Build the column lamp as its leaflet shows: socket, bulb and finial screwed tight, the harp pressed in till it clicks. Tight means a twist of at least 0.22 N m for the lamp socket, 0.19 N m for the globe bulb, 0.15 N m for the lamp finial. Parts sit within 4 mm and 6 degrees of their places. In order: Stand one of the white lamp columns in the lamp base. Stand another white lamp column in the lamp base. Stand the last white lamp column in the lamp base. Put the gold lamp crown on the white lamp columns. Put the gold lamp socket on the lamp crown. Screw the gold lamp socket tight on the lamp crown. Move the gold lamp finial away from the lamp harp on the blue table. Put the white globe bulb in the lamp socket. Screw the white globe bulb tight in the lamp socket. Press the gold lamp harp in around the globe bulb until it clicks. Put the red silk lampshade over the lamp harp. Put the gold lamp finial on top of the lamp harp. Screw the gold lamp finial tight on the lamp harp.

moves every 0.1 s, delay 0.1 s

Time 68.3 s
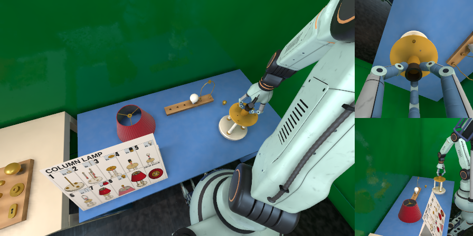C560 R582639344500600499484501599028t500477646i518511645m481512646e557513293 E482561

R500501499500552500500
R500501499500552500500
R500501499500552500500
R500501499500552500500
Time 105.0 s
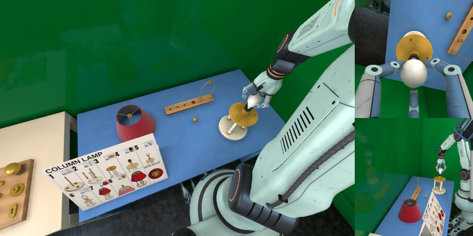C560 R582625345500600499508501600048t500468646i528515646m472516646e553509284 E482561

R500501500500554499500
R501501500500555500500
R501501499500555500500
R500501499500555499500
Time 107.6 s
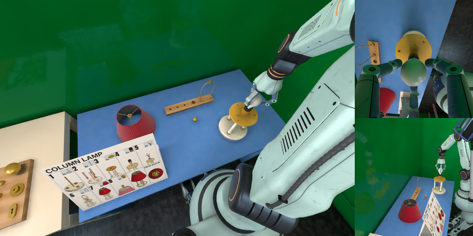C560 R582625344500600500521500402059t500463646i532518646m467519646e553508283 E482561

R500501500500445501500t500499500i501501500
R500500500500444501500i501501500
R500500500500444500500t500499500
R500500500500445500500
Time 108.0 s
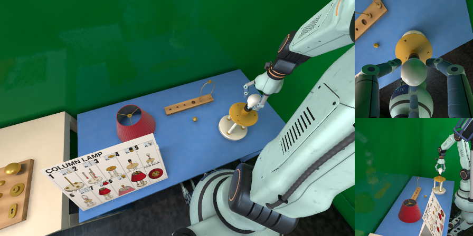C560 R582625344499600499586500449061t500462646i533519646m467519646e553508284 E482561

R500500500500445501500
R500500500500445501500i500501500
R500500500500444500500
R500500500500446500500
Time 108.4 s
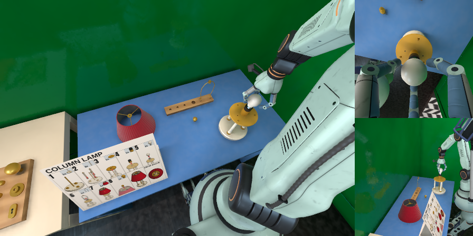C560 R582625344500600499595501530061t500461646i533519646m467519646e553508283 E482561

R500500500500444501500
R500500500500445501500
R500500500500445500500
R500500500500445500500
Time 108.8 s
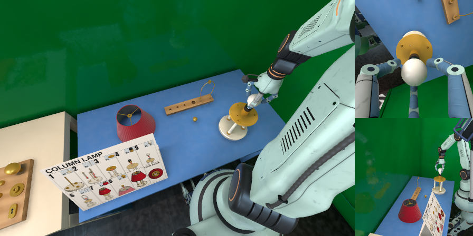C560 R582625344500600499542501591061t500461646i533520646m467519646e553508283 E482561

R500500500500445501500
R500500500500445501500
R500500500500445500500
R500500500500444500500
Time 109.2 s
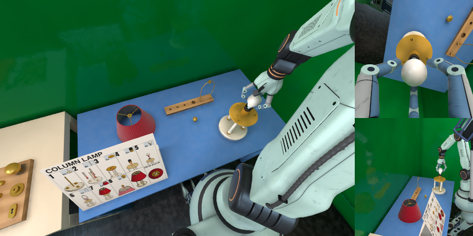C560 R582625344499600499462500593061t500461646i533520646m467519646e553508283 E482561

R500500500500444500500
R500501500500444501500
R500500500500446501500
R500500500500445500500
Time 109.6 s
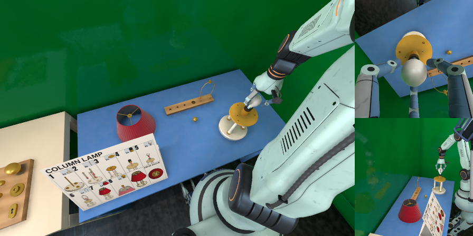C560 R582625344499600499406499533061t500461646i533520646m467519646e553508284 E482561

R500500500501445500500
R500500500500444500500
R500500500500445500500
R500500500500449501500
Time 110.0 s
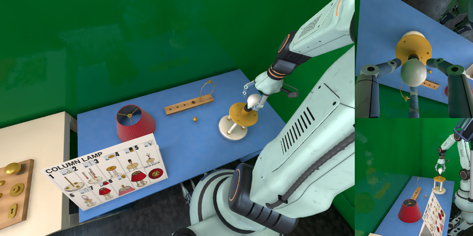C560 R582625344500600499412499453061t500461646i533520646m467519646e553508284 E482561

R500500500500468501500
R500500500500488500500
hold
hold
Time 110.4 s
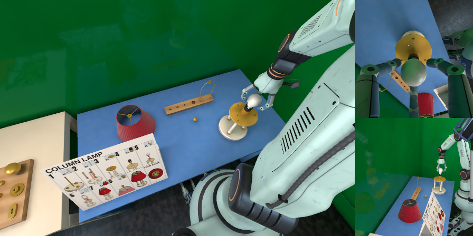C560 R582625344499600499436499423061t500461646i533520646m467519646e553508284 E482561

Rt500505500i496497500m504498500
hold
R500500500500501500500t500505500m504498500
Rt500505500i496498500m504498500
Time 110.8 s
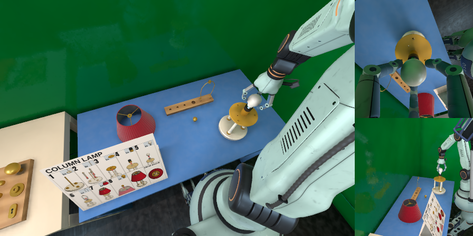C560 R582625344500600499436499423053t500465647i530517646m470517646e553508284 E482561

R499500500500512500500t500502500i498499500m502499500
R499501500500533500500t500505498i494496498m506496498
R500501500500547500500t500509497i489494496m510493496
R500501500500551499500t500510497i488494496m511492496
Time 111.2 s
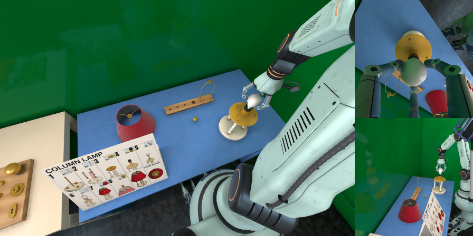C560 R582625344499600499410499456050t500466646i529516646m472517646e553509284 E482561

R500501500500552499500
R500501500500552500500
R500501500500551500500
R500501500500551500500
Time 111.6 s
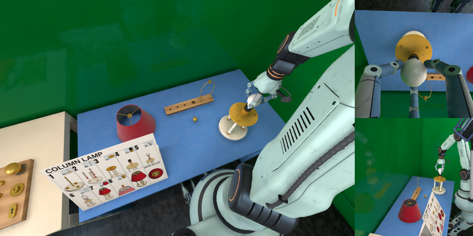C560 R582625344500600500405500532049t500467646i528516646m472517646e553509284 E482561

R500501499500551500500
R500501499499552500500
R500501499499553500500
R500501500500552500500
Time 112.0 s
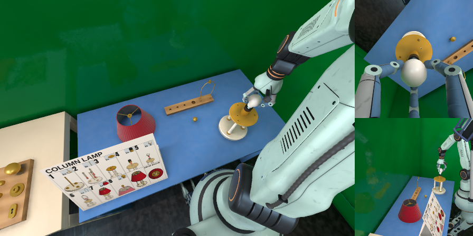C560 R582625344499600499454500589049t500467646i528517646m472517646e553509284 E482561

R500501499500552500500
R500501499500552500500
R500501499499552500500
R500501499499552500500
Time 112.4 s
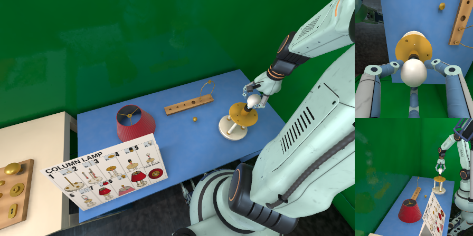C560 R582625344499600500530501595049t500467646i528517646m472517646e554509284 E482561

R499501499500552499500
R499501499500552499500
R500501499500551500500
R500501500500551500500
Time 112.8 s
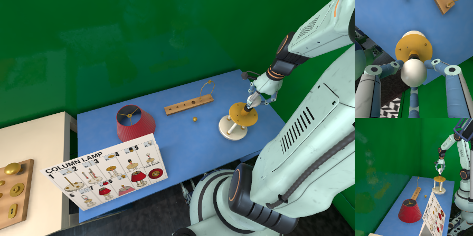C560 R582626344500600500588500547049t500468646i528517646m472517646e553509284 E482561

R499501500500552500500i489493497m509491497
R499501499500553500500
R500501499499552500500
R499501500499552500500
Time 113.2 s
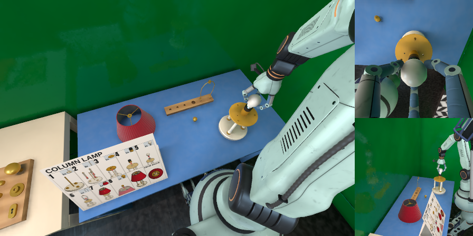C560 R582626344500600500596500471049t500467646i529516646m473517646e553509284 E482561

R499501500500552500500
R499501500500552500500
R499501500500552500500
R499501500500551499500
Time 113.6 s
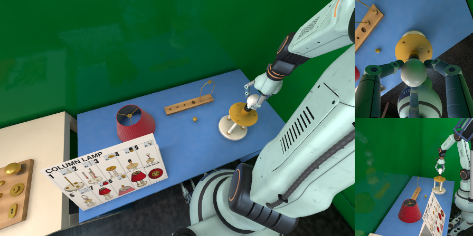C560 R582626344499600500549500413049t500467646i528516646m472517646e553509284 E482561

R499500500499552499500
R500501500499552500500
R500501500500540500500
R499500500500519500500
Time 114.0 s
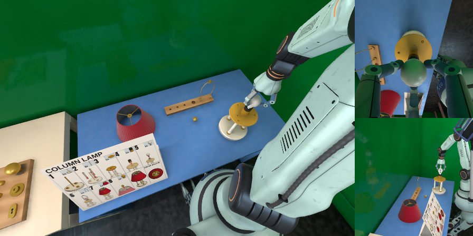C560 R582626344500600499479499402049t500467646i528516646m472516646e554509284 E482561

R499501500500505500500
R500501500
hold
Rt500505499i495497499m505496499
R500500500500499500500t500501500i500500501m501500500
R500499500t500498500i502501500m498501500
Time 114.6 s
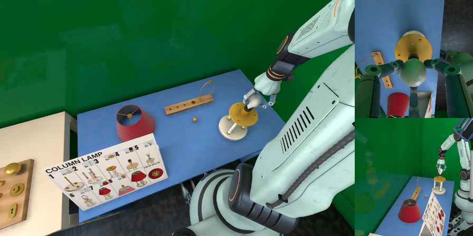C560 R582626344500600499475499403050t500466646i529516646m472516646e553509284 E482561

R500499500500499500500t500496500i503502500m497502500
R500499500500487500500t500496500i503502500m497502500
R500499501500465500500i502501500
R500500501500450501500t500499500i502501500m497501500
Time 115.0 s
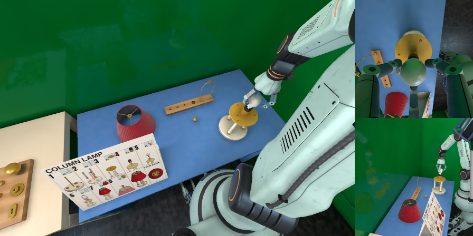C560 R582625344500600499490499400058t500462647i532518647m469518646e553509284 E482561

R500500500500445501500i502501500m498501500
R500500500500444500500
R500500500501445500500i501501500
R500500500500445501500
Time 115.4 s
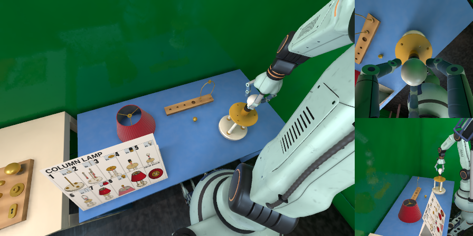C560 R582625344500600499566499425061t500461647i533519647m467519646e553509284 E482561

R500500500500444501500
R500500500500444501500
R500500500500445500500
R500500500500445500500
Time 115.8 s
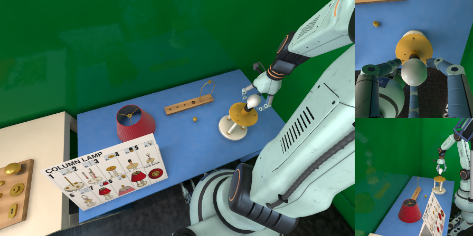C560 R582625344499600499600501498061t500461647i534519647m467519646e553509284 E482561

R500500500500444501500
R500500500500444501500
R500500500500444501500
R500500500500445500500
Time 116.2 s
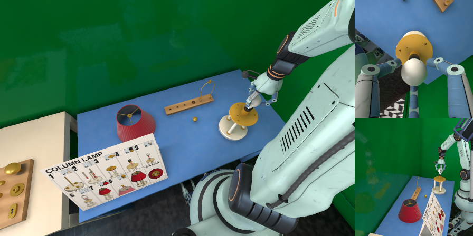C560 R582625344499600499568501573061t500461647i534519647m467519646e553509284 E482561

R500500500501444500500
R500500500500444501500
R500500500500445501500
R500501500500445500500
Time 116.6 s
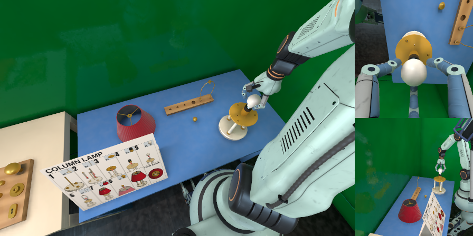C560 R582625344499600499492501600061t500461647i534519647m467519646e554509284 E482561

R500500500500444500500
R500500500500445500500
R500500500500445500500
R500500500500444500500
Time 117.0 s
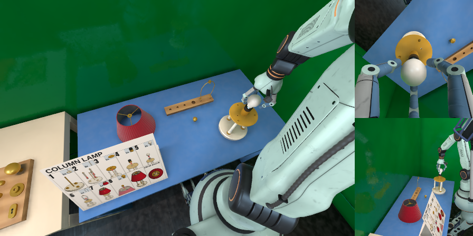C560 R582625344500600499421500561061t500461647i534519647m467519646e553509284 E482561

R500500500500444501500
R500500500500445501500
R500500500500445500500
R500500500501445500500
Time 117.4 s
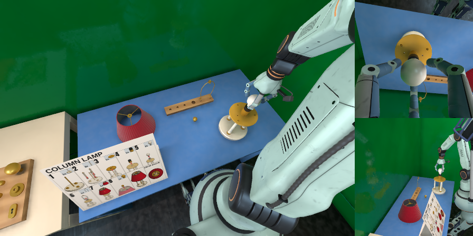C560 R582625344499600499402499482061t500461647i534519647m467519646e553509284 E482561

R500500500500445501500
R500500500500457500500
R500500500500480500500
hold
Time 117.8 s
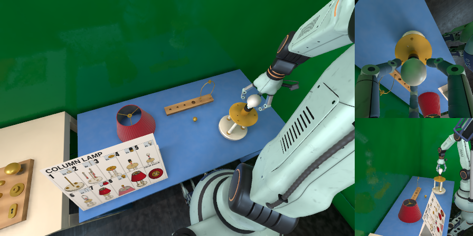C560 R582625344500600499436499423061t500461647i534519647m467519646e553509284 E482561

R500500500500500500500
hold
Rt500505500i496498500m504498500
hold
Rt500505500i496498500m504498500
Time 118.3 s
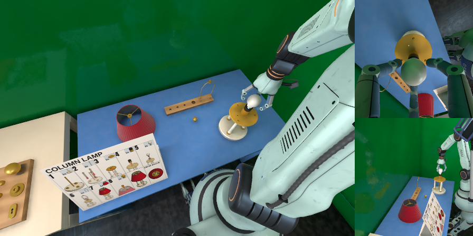C560 R582625344500600499437499423055t500465647i531518647m469518646e553509284 E482561

R500500499500501500500t500501500i496498500m504498500
R500500499500513500500t500503499i497498499
R500501500500535500500t500508497i492495497m508495497
R500501500500550500500t500513496i487493495m513492495
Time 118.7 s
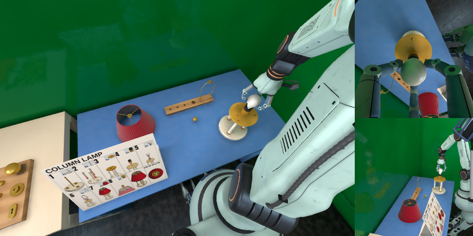C560 R582626344499600499420499440051t500466646i529516646m472517646e554509284 E482561

R500501500500554499500t500513496i486492495m514491495
R500501499500554499500
R500501499500555500500m513491495
R500501499500555500500
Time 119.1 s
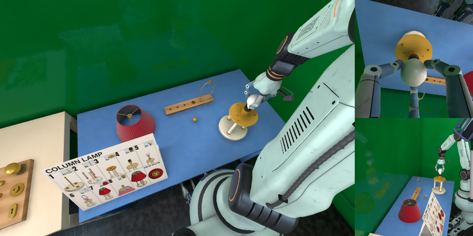C560 R582626344500600500402500518049t500467646i528516646m472516646e554509284 E482561

R500501499499554500500
R500501499499555500500
R500501499500555500500
R500501499500555500500
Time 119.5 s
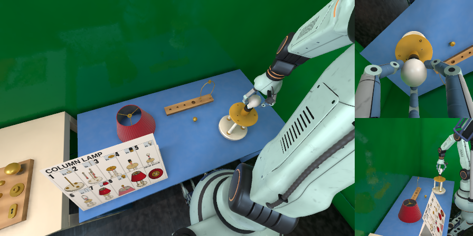C560 R582626344500600500445500584049t500467646i528516646m472517646e554509284 E482561

R500501499500555500500
R500501499499555500500
R499501499499555500500
R499501499499555500500
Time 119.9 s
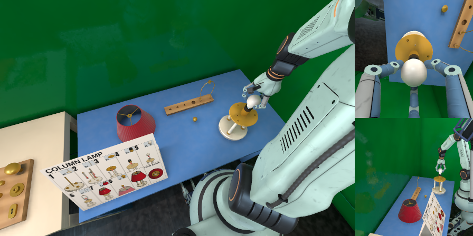C560 R582626344499600500525501597049t500467646i528517646m472517646e554509284 E482561

R500501499500555500500
R500501499500555499500
R499501499499555499500
R499500499499555500500
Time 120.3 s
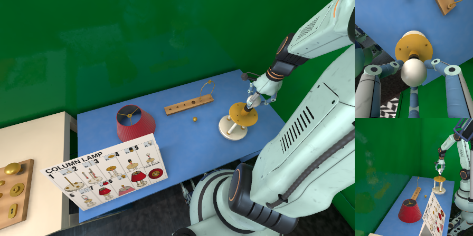C560 R582626344500600499588500548049t500468646i528517646m472517646e554509284 E482561

R500500499500555500500
R500501499500547500500m512489495
R499501500500533500500
R499501500500523500500i483496495m509487495
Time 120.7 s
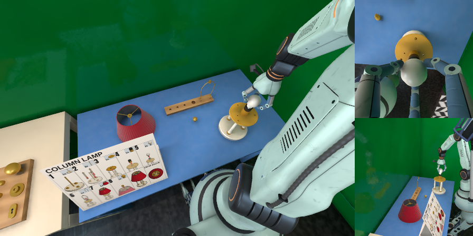C560 R582626344499600500599500483049t500468646i531513646m475519646e554509285 E482561

R499501500500520500500
R500500500500499500500i482499496m508485496
hold
Ri483499496m509485495
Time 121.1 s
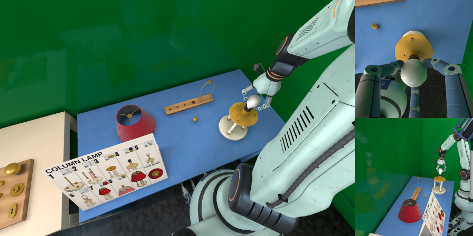C560 R582627344500600500597500477049t500468646i528514646m472517646e554509284 E482561

hold
hold
R500500500
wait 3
Ri485499496m512485494
R500500499t500506498i492499498m506493497
R499500498t500501500i500499500m501500500
Rt500498500i502501500m498501500
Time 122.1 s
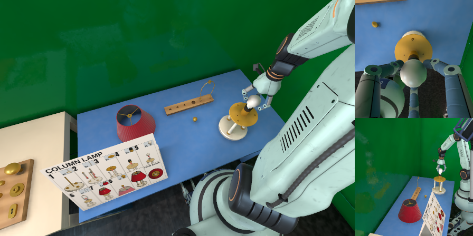C560 R582627344500600500597500477050t500467646i529514646m471517646e554509284 E482561

R500499499t500496500i503502500m496502500
R500498499t500491500i507505500m492504500
Rt500492500i507507500
Ri505505500m495502500
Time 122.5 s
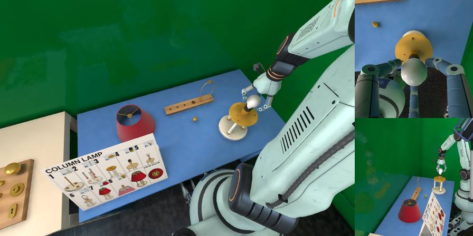C560 R582626344500600500597500477065t500459646i536519646m465521646e553509284 E482561

hold
hold
R500486500t500511500i490495500m510494500
R499472502i490495501
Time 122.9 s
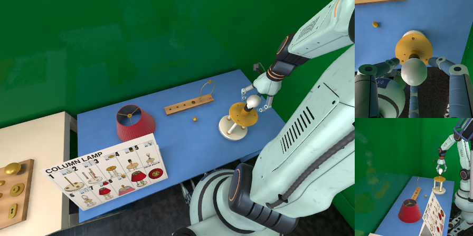C560 R582624344499600500597500477065t500460646i536521646m465520646e553508282 E482561

R492467511t500511500i490494500m510494500
R484469523500499500500t500503500i497498500m503498500
R474482537t500504500i495497499m505497499
R467496546500498500500t500504500i496498500m503498500
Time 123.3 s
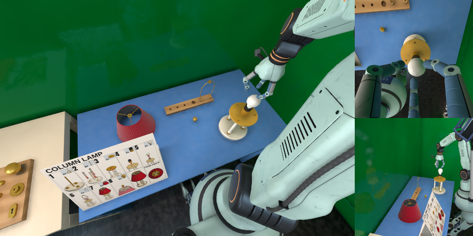C560 R575612354500600500598500478045t500470646i527516646m474515646e551508282 E482561

R466511548500498501500m503498500
R467521546500498501500t500501500i499499500
R468529545t500506498i493496497m507496497
R469533543501498501500t500501500i498499500m502499500
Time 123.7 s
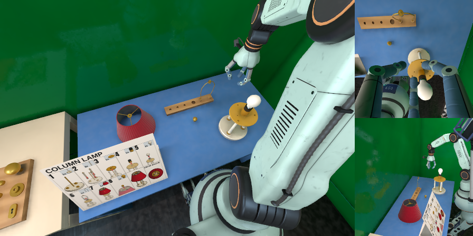C560 R561619373500600499598500480035t500474646i523513646m478513646e550515299 E482561

R470535542t500505499i493496498m506496498
R471535540501498501500t500500501i500500501m500500501
R473532536t500498501i502501501m497502501
R476530532i504502502m496503502
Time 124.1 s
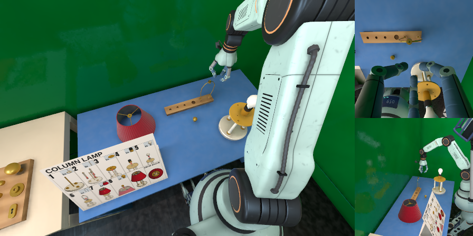C560 R548633390499600499599501483030t500476646i520511646m480511645e546528315 E482561

R484525522
R492521513
R497512505
R499504501501499500500
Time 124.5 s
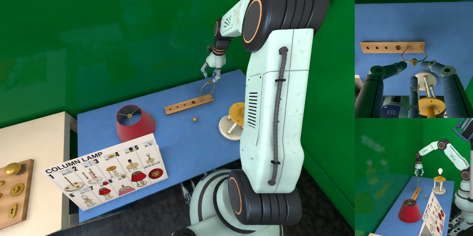C560 R543641396499600499599501483035t500474646i522513647m478513647e545535322 E482561

hold
R500500500
hold
hold
R500510500
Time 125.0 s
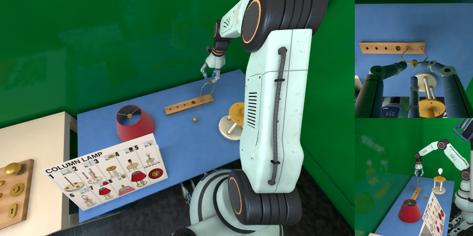C560 R543641397499600500599501484035t500474646i522513647m478513647e544535322 E482561

R501519500
R501521501500499499500
R500518500
R500511500
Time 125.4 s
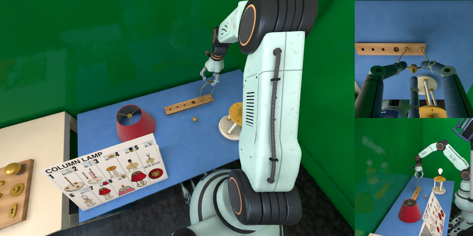C560 R543649397500600500599500485035t500474646i522513647m478513647e544538325 E482561

hold
hold
hold
Rt500512500i489494500m510494500
hold
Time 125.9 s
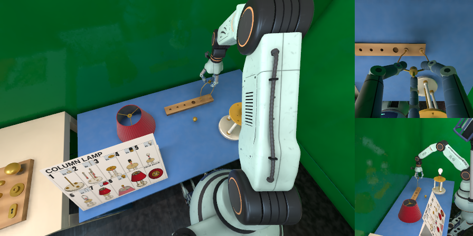C560 R543650397500600500599500485035t500475647i522513647m478513647e544539326 E482561

Rt500509500i492496500m508495500
Rt500506498i491495496m509495496
Rt500513493i483490489m518489489
Rt500518489i477487484m524486483
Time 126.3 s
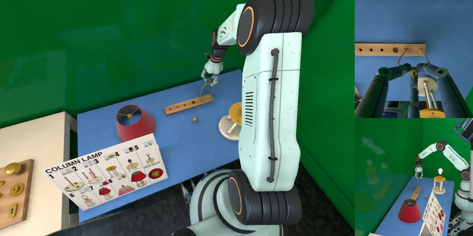C560 R543650397500600500599500485013t500486646i512506646m487508646e544539326 E482561

Rt500514492i483491489m519488488
Rt500510494i487493492m515490490
Rt500511494i486493491m516489490
Rt500512494i485492491m517489489
Rt500514493i484492490m518489488
R500492500i483492490m519488488
R500477500
